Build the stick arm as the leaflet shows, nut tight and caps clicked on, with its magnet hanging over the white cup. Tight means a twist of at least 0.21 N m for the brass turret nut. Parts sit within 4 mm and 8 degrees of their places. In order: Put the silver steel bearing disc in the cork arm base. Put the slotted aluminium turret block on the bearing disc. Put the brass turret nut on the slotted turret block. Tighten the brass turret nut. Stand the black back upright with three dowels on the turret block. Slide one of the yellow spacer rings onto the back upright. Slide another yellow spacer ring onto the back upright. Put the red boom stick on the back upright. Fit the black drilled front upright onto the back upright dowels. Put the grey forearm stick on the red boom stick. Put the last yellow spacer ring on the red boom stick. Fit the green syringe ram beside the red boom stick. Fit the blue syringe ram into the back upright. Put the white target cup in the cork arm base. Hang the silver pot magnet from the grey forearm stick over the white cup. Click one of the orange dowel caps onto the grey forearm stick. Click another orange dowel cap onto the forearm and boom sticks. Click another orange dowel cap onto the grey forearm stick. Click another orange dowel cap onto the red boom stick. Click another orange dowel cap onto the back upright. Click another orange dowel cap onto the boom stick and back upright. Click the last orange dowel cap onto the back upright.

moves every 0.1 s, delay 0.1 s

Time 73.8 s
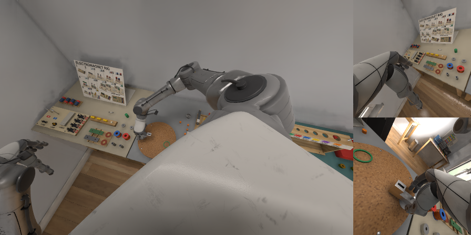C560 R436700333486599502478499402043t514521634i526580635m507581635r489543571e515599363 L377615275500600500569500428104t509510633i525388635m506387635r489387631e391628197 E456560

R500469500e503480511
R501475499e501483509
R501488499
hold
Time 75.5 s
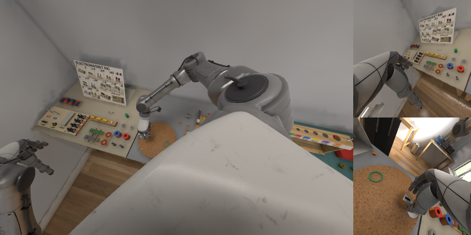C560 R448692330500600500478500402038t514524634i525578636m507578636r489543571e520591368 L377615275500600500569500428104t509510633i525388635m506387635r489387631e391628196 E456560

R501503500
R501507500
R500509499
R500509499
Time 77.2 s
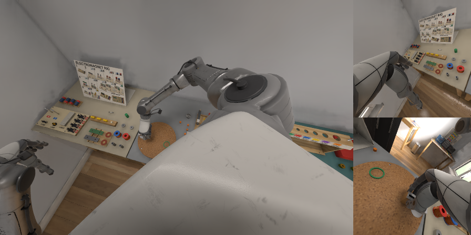C560 R448698330500600500478500402020t515532634i526568636m507569636r489543571e519595366 L377615275500600500569500428104t509510633i525388635m506387635r489387631e391628197 E456560

Rt500501499i500498499m500499499
R500499498500502500500t501506498i499496498m500498498r500500499e497498500
R500499498500504500500t501510497i499494498m500496498r500500497
R500499498t501513497i499493498m500495498
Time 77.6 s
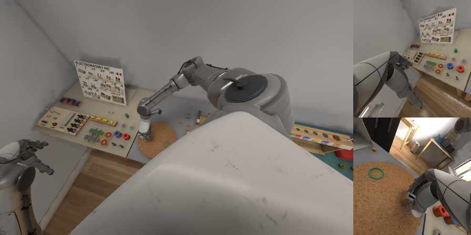C560 R448698330500600500475500403019t516532634i525566635m507568635r489543570e519595366 L377616275500600500569500428104t509510633i525388635m506387635r489387631e391628196 E456560

Rt501509498i499495499m500496499
Rt500503500i500499500m500499500r500500501
Rt500499500i500501500m500501500r500500502
Rt500499500
Rt500499500i500501500m500501500
Rt500499500i500501500m500502500
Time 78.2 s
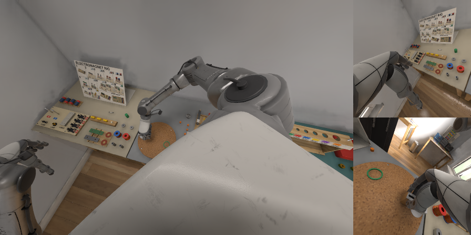C560 R448698330500600500474500403021t515531634i526568636m507569635r489543570e519595366 L377616275500600500569500428104t509510633i525388635m506387635r489387631e391628196 E456560

Rt499496500i500503500m500504500
Rt499493500i500508500m500507500
Ri500508500m500506500r500500501
R501499499t500497500m500504500
hold
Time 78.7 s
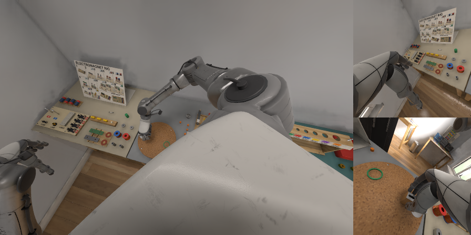C560 R448698330500600500474500403034t514525634i526575636m507575635r489543571e519595366 L377616275500600500569500428104t509510633i525388635m506387635r489387631e391628196 E456560

hold
R501498499
R501491499m500501500
R501484500
R501480500
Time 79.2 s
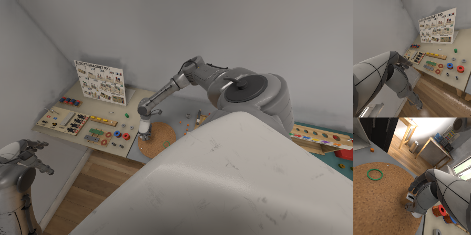C560 R448697330500600500475500403036t514524634i526577636m507577635r489543571e520594366 L377616275500600500569500428104t509510633i525388635m506387635r489387631e391628196 E456560

R501480499
R500480499
R500481499
R501488499
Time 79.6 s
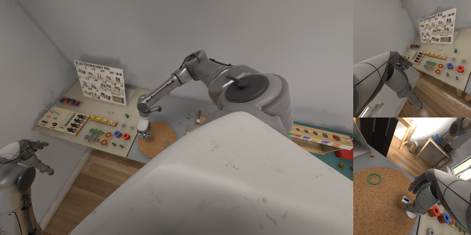C560 R448689330500600500475500403036t514524634i526577636m507577635r489543571e522589369 L377616275500600500569500428104t509510633i525388635m506387635r489387631e391628196 E456560

hold
hold
hold
R503509498500499500500
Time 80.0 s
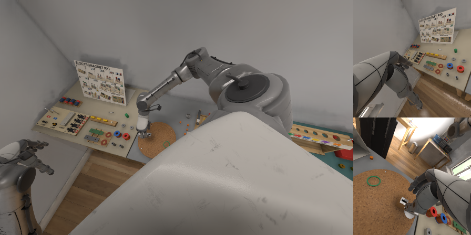C560 R448686330500600500474500403036t514524634i526577636m507577635r489543571e522587370 L377616275500600500569500428104t509510633i525388635m506387635r489387631e391628196 E456560

R505519496500498500500e494511495
R505521496
R503517497500499500500
R502514498
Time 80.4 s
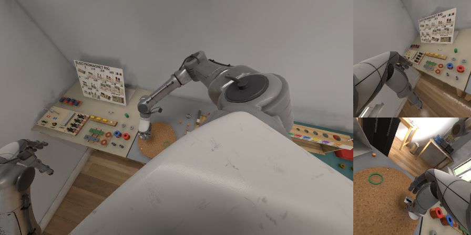C560 R449693329500600500476500403036t514524634i526577636m507577635r489543571e521590368 L377615275500600500569500428104t509510633i525388635m506387635r489387631e391628197 E456560

R501512499
R501508499
R501505498500501500500
R500502498
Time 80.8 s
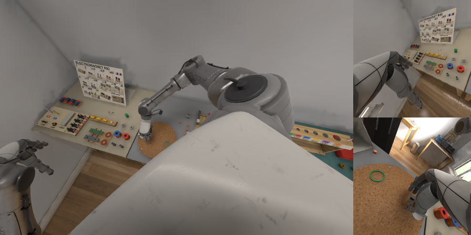C560 R449698328500600499476500403036t514524634i526577636m507577635r489543571e520595366 L377615275500600500569500428104t509510633i525388635m506387635r489387631e391628197 E456560

R500500497500501500500
R500499497500501500500
R500499498500502500500
R501499498
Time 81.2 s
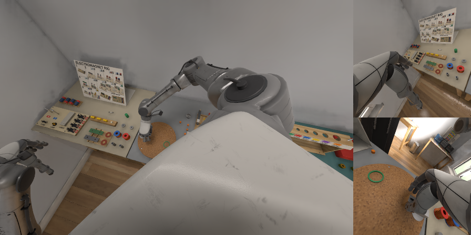C560 R449698328500600499475499403037t514524634i526577636m507577635r489543571e520595366 L377615275500600500569500428104t509510633i525388635m506387635r489387631e391628197 E456560

hold
hold
hold
R504484502500498500500
R510469506500496500500t500499500i500501500e508478512
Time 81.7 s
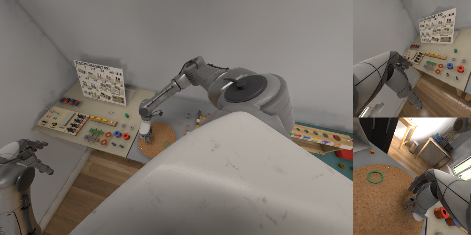C560 R449698327500600499474499403037t514524634i526577636m507577635r489543571e520595366 L377615275500600500569500428104t509510633i525388635m506387635r489387631e391628197 E456560

R526469510500492501500t499496500i500505500m500504500e519474514
R543477511500489501500e529478512
R552485512499488501500e535481509
R554490512499489501500
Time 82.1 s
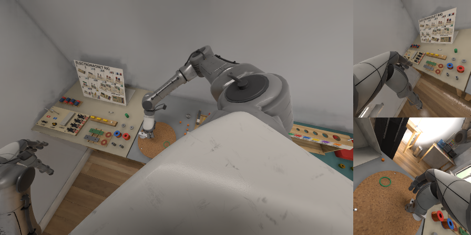C560 R459687331499600500484500401043t514522634i526581636m507580635r489543571e530585371 L377615275500600500569500428104t509510633i525388635m506387635r489387631e391628197 E456560

R554494511499489500500
R554495511499489500500
R555496510499489500500
R555497510499489500500e531484499
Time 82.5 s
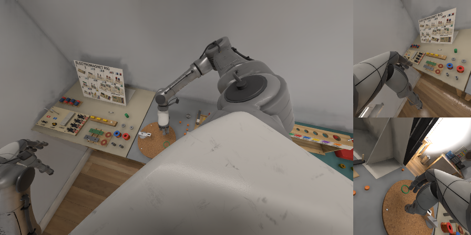C560 R482684336497600498501498400045t514521634i526582636m507581635r489543571e545578373 L376615275500600500569500428104t509510633i525388635m506387635r489387631e391628196 E456560

R555498509499489500500e528484498
R555498509499489500500e528484497
R555500508500489500500e527487495
R554500507500488500500e526488494
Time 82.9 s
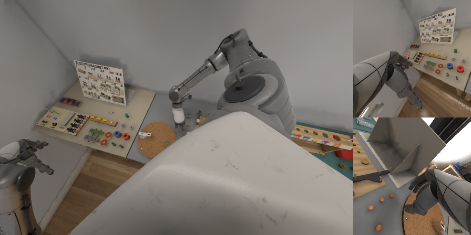C560 R505683340496600496517497401045t514521634i526582636m507581635r489543571e559571372 L376615275500600500569500428104t509510633i525388635m506387635r489387631e391628196 E456560

R555501506500488500500e524486494
R554502504500488500500
R554502504500487500500
R554504502500487500500
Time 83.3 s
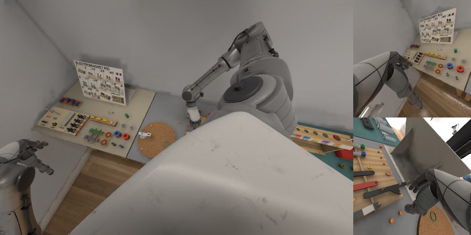C560 R528684343496600496534497406045t514521634i526582636m507581635r489543571e571565369 L376615275500600500569500428104t509510633i525388635m506387635r489387631e391628196 E456560

R554504502501488500500
R554504501501488499500
R554503501501488499500
R554503500501489499500
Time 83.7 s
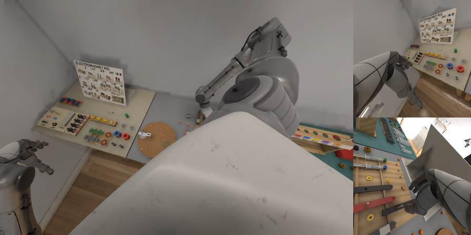C560 R554686345496600495553498415045t514521634i526582636m507581635r489543571e582560364 L376615275500600500569500428104t509510633i525388635m506387635r489387631e390628197 E456560

R553502500501489499500
R554502499502489499500
R554502499502490499500
R554501498502491499500
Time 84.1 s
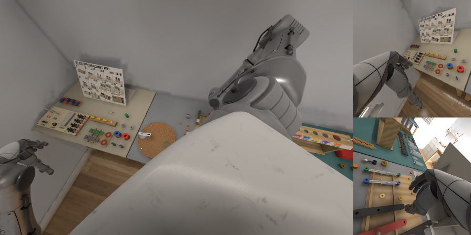C560 R575687345497600496565498424045t514520634i526582636m507581635r489543571e588557360 L376615275500600500569500428104t509510633i525388635m506387635r489387631e390628196 E456560

R554500498502491499500
R554501498502491499500
R554502498502491499500
R553505498502491499500e506500495
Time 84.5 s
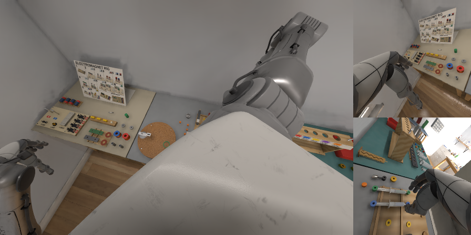C560 R598688345499600497574499433045t514520634i526582636m507581635r489543571e594553356 L376615275500600500569500428104t509510633i525388635m506387635r489387631e390628197 E456560

R551511498502490499500e504508496
R546517499502489500500 Le499501502
R530525498501492500500
R512527499501496499500
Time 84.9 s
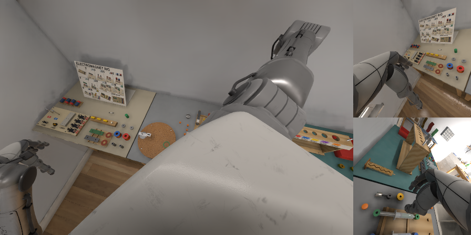C560 R622695345500600499584500446045t514520634i526582636m507581635r489543571e597559353 L376616275500600500569500428104t509510633i525388635m506387635r489387631e390629197 E456560

R501518499501498499500
hold
hold
hold
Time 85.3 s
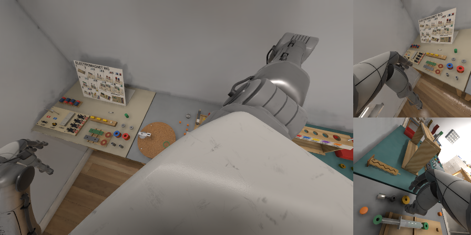C560 R623701345500600499586500449045t514520634i526582636m507581635r489543571e596564353 L376615275500600500569500428104t509510633i525388635m506387635r489387631e390628196 E456560

hold
hold
hold
R500499499
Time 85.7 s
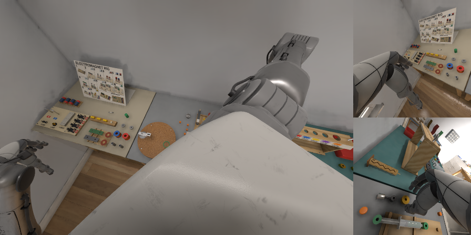C560 R623701345500600500586500449045t514520634i526582636m507581635r489543571e596564353 L376615275500600500569500428104t509510633i525388635m506387635r489387631e390628197 E456560

hold
hold
R500499498
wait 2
R499506499
R499512499
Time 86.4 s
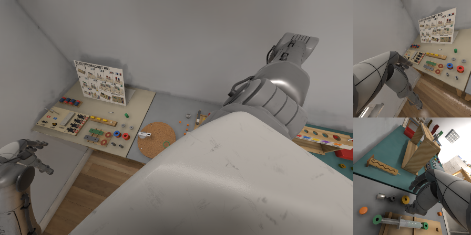C560 R623701345500600500586500449045t514520634i526582636m507581635r489543571e596565353 L376615275500600500569500428104t509510633i525388635m506387635r489387631e390628197 E456560

R500513500
R500511499
R500509499
R500507499
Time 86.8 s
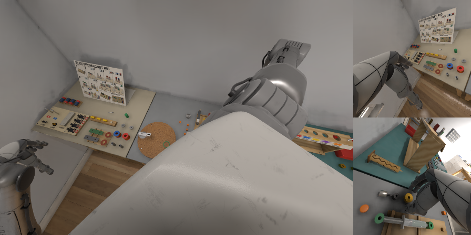C560 R623707345500600500586500449045t514520634i526582636m507581635r489543571e595570353 L376615275500600500569500428104t509510633i525388635m506387635r489387631e390628197 E456560

hold
R500500499
Rt501504500i500497500m500498500
Rt501507500i500494500m500495500
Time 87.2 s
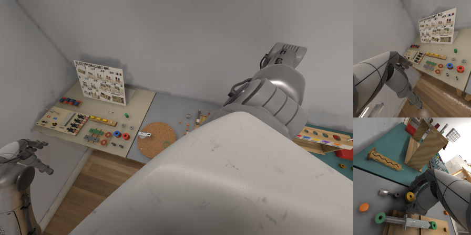C560 R623709345500600500586500449044t514521634i526581636m507581635r489543571e594572353 L376615275500600500569500428104t509510633i525388635m506387635r489387631e390628197 E456560

Rt501507500i500494500
Rt501505500i500494500m500495500
Rt501505500i500494500m500495500
Rt501505500i500494500m500495500
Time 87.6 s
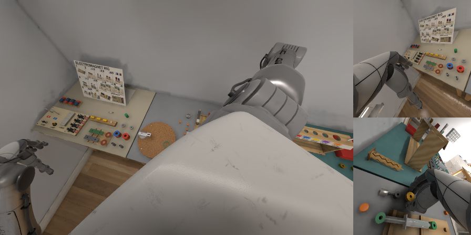C560 R623709345500600500586500449031t515528634i526574636m507576635r489543571e594572353 L376615275500600500569500428104t509510633i525388635m506387635r489387631e390628197 E456560

Rt501505500i500493500m500495500
Rt501504500i500493500m500495500
Rt500499500i500499500m500495500
Rt501506498i499495498m499498499
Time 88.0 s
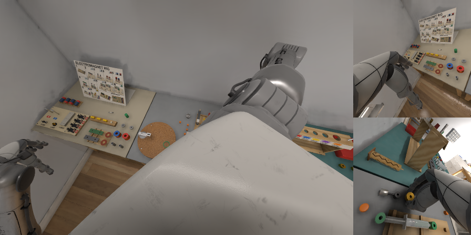C560 R623709345500600500586500449023t515530635i526569637m507570636r489543571e594572353 L376615275500600500569500428104t509510633i525388635m506387635r489387631e390628197 E456560

Rt502517495i498491497m499495497r500500497
R500495499t502522493i498490496m499493496
R500490499t502520494i498490497r500500497
R500483498t502519494r500500497
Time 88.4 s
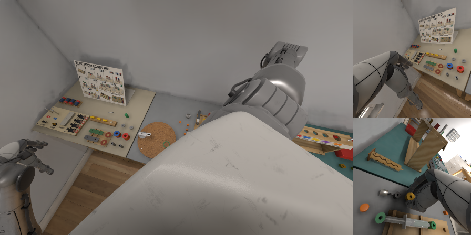C560 R623708345500600500586500449020t516533634i526568636m506569635r489543569e594571353 L376615275500600500569500428104t509510633i525388635m506387635r489387631e390628197 E456560

R500479498t501518495r500500497
R500484498t501518495r500500497
Rt501518495r500501497
R500499499t501521493i498488496m500492497r500501497
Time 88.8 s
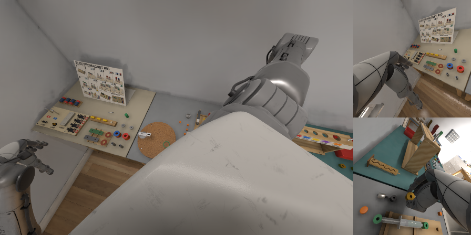C560 R623701345500600500586500449020t516533634i526569636m506569635r489544565e596564353 L376615275500600500569500428104t509510633i525388635m506387635r489387631e390628197 E456560

Rt502523492i498487496m500491497r500501497
Rt502526491i498485495m500489496r500501497
Rt502525491
Rt502525491r500501499
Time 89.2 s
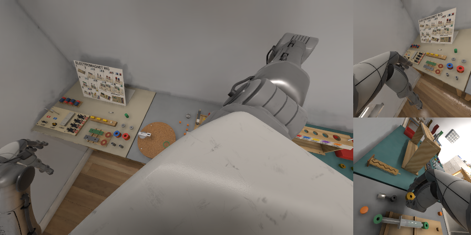C560 R623701345500600500586500449019t516533634i526568636m506569635r489545561e596564353 L376615275500600500569500428104t509510633i525388635m506387635r489387631e390628197 E456560

Rt501525491r500502499
R499496499500501500500t501525491m500490496
R493485498500504500500t501525491
R484474498500507500500t501525491
